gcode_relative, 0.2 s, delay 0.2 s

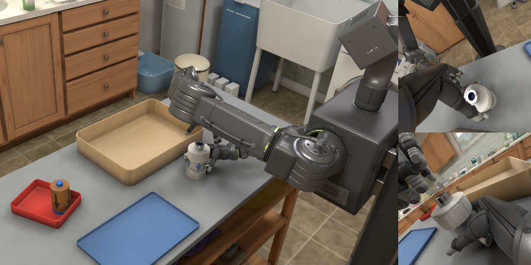R 505 19 848, 1 96 -27, 100 -1 1, 81, tips 13 -11 103, 18 89 104, 4 90 106, -10 90 102, -23 88 86. L 498 25 955, 13 6 -99, 89 44 14, 81, tips 13 11 103, 17 -89 104, 3 -90 105, -11 -90 102, -23 -85 87. Base. Camera -211 1010 1800, 49 -67 -56, -76 -64 11

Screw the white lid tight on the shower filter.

T1 G91 G1 X0.3 Y-35.3 Z18.8
T2 G91 G1 X-22.5 Y9.0 Z9.3 A0.1 B0.0 C11.9 S80.6
